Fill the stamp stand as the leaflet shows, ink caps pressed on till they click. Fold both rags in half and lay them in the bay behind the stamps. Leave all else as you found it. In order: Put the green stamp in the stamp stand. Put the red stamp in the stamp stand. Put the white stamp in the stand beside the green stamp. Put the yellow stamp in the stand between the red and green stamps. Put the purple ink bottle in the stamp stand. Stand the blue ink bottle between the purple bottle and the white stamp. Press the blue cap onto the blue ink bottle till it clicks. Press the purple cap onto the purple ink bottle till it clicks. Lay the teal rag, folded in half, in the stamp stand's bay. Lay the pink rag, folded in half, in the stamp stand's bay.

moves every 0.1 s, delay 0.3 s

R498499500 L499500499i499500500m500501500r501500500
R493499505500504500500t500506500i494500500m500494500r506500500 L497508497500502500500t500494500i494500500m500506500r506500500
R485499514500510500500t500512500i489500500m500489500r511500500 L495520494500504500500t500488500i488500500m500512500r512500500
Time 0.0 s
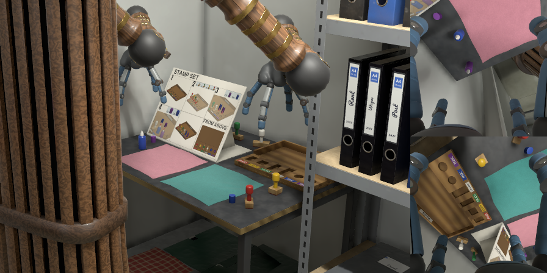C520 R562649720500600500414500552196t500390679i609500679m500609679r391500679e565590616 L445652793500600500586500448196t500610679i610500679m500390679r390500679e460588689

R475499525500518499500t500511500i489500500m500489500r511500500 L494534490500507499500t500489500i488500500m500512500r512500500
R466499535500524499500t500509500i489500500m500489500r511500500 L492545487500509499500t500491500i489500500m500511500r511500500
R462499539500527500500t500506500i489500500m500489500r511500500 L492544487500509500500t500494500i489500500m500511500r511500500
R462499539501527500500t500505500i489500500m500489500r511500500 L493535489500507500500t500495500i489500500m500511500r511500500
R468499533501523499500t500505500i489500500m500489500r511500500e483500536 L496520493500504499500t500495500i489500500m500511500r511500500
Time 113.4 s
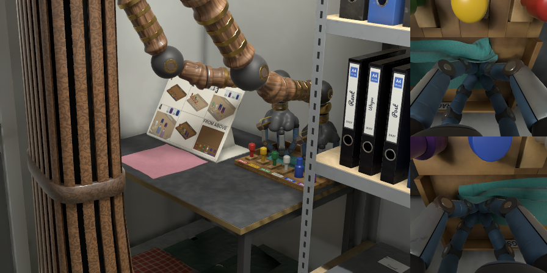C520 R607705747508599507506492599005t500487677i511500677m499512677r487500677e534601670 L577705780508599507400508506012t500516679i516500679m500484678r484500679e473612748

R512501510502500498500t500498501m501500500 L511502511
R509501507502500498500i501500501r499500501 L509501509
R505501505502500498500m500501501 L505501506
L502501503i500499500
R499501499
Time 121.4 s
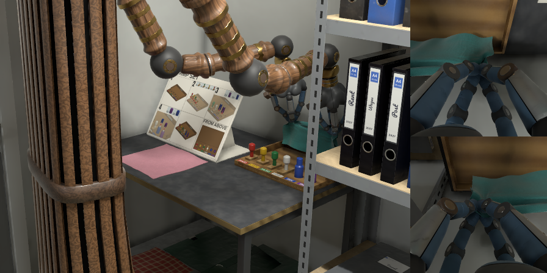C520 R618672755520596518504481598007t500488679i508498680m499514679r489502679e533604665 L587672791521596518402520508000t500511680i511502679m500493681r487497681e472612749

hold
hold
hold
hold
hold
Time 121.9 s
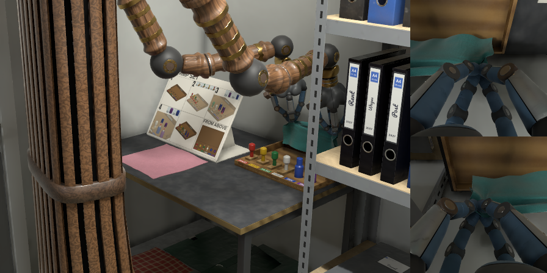C520 R618672755520596518504481598007t500488679i508498680m499514679r489502679e533604665 L587672791521596518402520508000t500511680i511502679m500493681r487497681e472612749

hold
hold
hold
hold
hold
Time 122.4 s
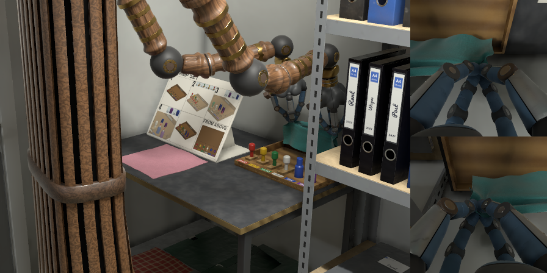C520 R618672755520596518504481598007t500488679i508498680m499514679r489502679e533604665 L587672791521596518402520508000t500511680i511502679m500493681r487497681e472612749

hold
hold
hold
hold
hold
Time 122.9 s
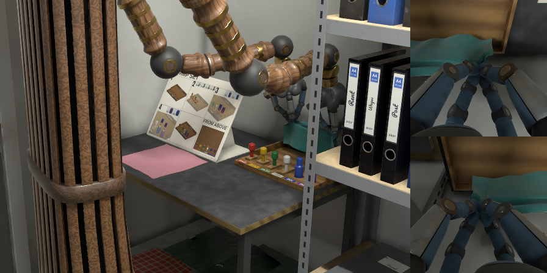C520 R618672755520596518504481598007t500488679i508498680m499514679r489502679e533604665 L587672791521596518402520508000t500511680i511502679m500493681r487497681e472612749

hold
hold
R502497501504500495500 L501497502505500495500
R505495504509500489500 L504495505510499490500
R506494506515500483500 L506494506516499484500
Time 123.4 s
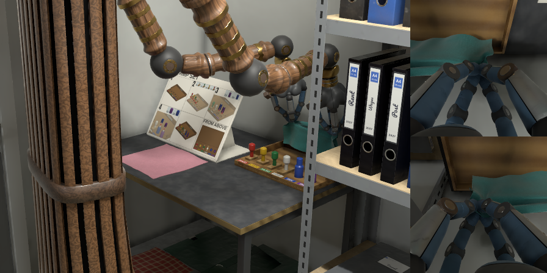C520 R618672755520596518504481598007t500488679i508498680m499514679r489502679e533604665 L587672791521596518402520508000t500511680i511502679m500493681r487497681e472612749

R509493508520500478500 L508493508520500479500
R508493507521500477500 L507494508522500477500
R508495507521500477500 L507495508522500477500
R507499506520500478500 L506499506520500479500
R505502504518500480500 L505502505518500481500
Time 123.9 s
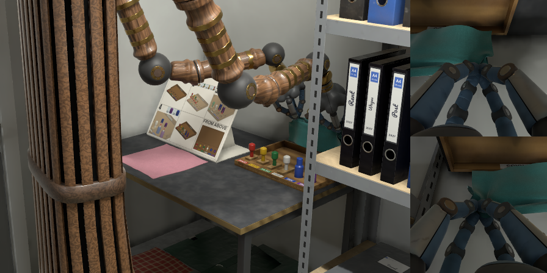C520 R623669759545580540496458590007t500488679i508498680m499514678r489503679e519614653 L592669796545580540411543515000t500511680i511502679m500493681r487497681e456619742

R503507502514500484500 L503507502514500484500
R501514501509500490500 L501514500509501490500
R499520500505500495500 L500521499505501495500
R498526498501500499500 L499527499500500499500
R497526497496500504500 L497527498495500505500
